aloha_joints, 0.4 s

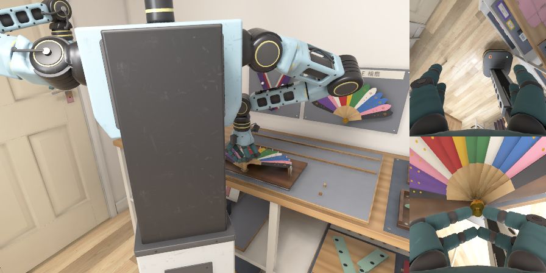R joints 6 75 -54 141 43 -75 -146, 237 -242 850, 0 0 -100, -85 -52 0, 13, tips 19 -15 109, 19 14 109, -19 6 110, -19 -7 110. L joints 147 76 -126 123 -69 100 -45, 362 307 1166, 0 0 -100, 0 -100 0, 112, tips 19 66 131, 19 -66 131, -19 -66 131, -19 66 131. Torso joints 769. Base. Camera -574 8 1322, 91 -13 -40, -16 -99 -5
[2.565, 1.333, -2.191, 2.150, -1.201, 1.753, -0.790, 1.00, 0.019, 0.066, 0.131, 0.019, -0.066, 0.131, -0.019, -0.066, 0.131, -0.019, 0.066, 0.131, 0.108, 1.311, -0.936, 2.453, 0.746, -1.317, -2.554, 0.11, 0.019, -0.015, 0.109, 0.019, 0.014, 0.109, -0.019, 0.006, 0.110, -0.019, -0.007, 0.110, 0.769, 0.000, 0.000, 0.000]

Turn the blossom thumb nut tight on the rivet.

[2.564, 1.334, -2.193, 2.150, -1.202, 1.752, -0.790, 1.00, 0.019, 0.066, 0.131, 0.019, -0.066, 0.131, -0.019, -0.066, 0.131, -0.019, 0.066, 0.131, -0.001, 1.222, -0.762, 2.403, 0.766, -1.387, -1.680, 0.00, 0.019, -0.002, 0.100, 0.019, -0.003, 0.095, -0.019, -0.010, 0.094, -0.019, 0.008, 0.094, 0.770, 0.000, 0.000, 0.000]
